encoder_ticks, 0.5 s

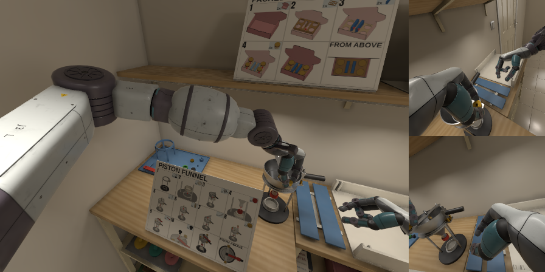R joints 58 100 -80 119 17 1 125, 518 -446 176, 27 71 -65, 93 -36 0, 10, tips 21 37 153, 23 80 154, 8 54 93. L joints 110 17 -105 103 82 -38 45, 568 -249 268, -19 -16 -97, -60 80 -1, 10, tips 23 -36 153, 24 -76 155, 9 -56 79. Torso joints 553. Base. Camera 138 9 696, 85 9 -52, 10 -99 0
2703,3181,1135,3404,2239,2058,3468,10,21,37,153,23,80,154,8,54,93,3304,2238,853,3223,2984,1618,2558,10,23,-36,153,24,-76,155,9,-56,79,553,0,0,2048

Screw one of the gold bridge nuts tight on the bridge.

2705,3182,1133,3404,2239,2060,3468,10,21,36,153,23,80,154,8,54,93,3162,2205,1022,3060,3303,1424,1899,0,23,-45,151,25,-67,153,9,-56,79,553,0,0,2048
